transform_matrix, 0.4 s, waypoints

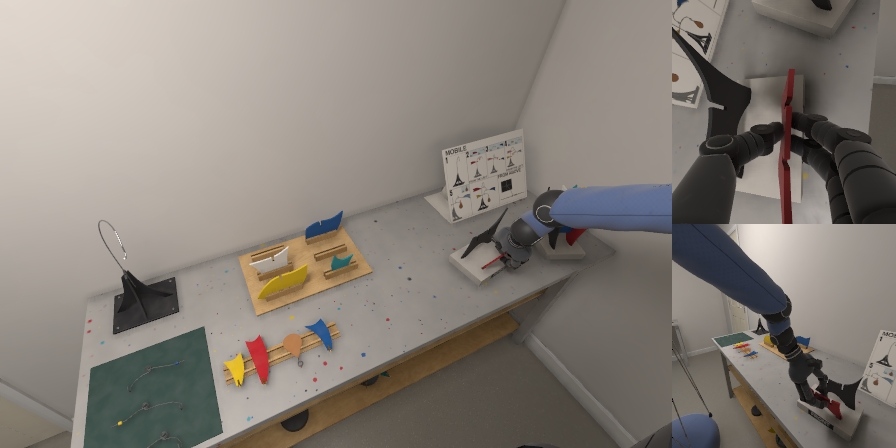R 695 -762 99, 38 -36 -85, -91 -29 -29, 0, tips 0 -10 176, 15 13 178, -15 12 177. Base. Head -15 43. Camera 135 -32 922, 70 -18 -69, -26 -97 -1
matrix: 0.143 -0.914 0.381 0.695 -0.890 -0.288 -0.355 -0.762 0.434 -0.288 -0.854 0.099; gripper: 0.000; thumb: 0.000 -0.010 0.176; index: 0.015 0.013 0.178; middle: -0.015 0.012 0.177
base: 0.000 0.000 0.000
head: -0.261 0.751

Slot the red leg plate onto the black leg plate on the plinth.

matrix: 0.165 -0.926 0.339 0.694 -0.883 -0.292 -0.368 -0.762 0.440 -0.239 -0.866 0.098; thumb: 0.000 0.011 0.165; index: 0.015 -0.006 0.169; middle: -0.015 -0.005 0.169
